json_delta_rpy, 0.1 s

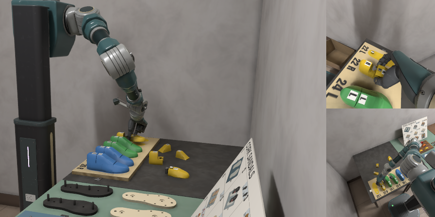R 194 -313 51, 0 25 -97, 100 -1 0, 40, tips 15 19 124, 25 71 125, 7 76 125, -10 42 56, -22 41 51. Base. Camera -1208 -785 511, 95 22 -21, 23 -97 4

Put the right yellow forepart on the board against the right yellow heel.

{"arm": {"position": {"x": -0.5, "y": 0.2, "z": -2.6}, "grip": 0.26}}
